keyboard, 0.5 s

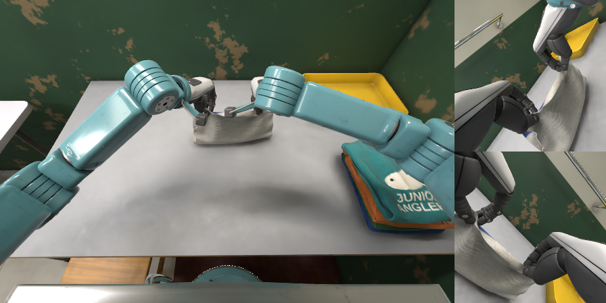R 84 395 404, 6 98 18, 0 -18 98, 0, tips 13 43 122, 18 55 125, 4 54 124. L -55 395 400, 9 98 17, -39 19 -90, 0, tips 17 -42 122, 21 -56 124, 4 -55 124. Base. Head 0 56. Camera 532, 0 83 56, 100 0 0

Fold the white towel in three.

R> d2 r25 w32 i1 q2 l1 L> d3 r24 w30 i2 q2 l1
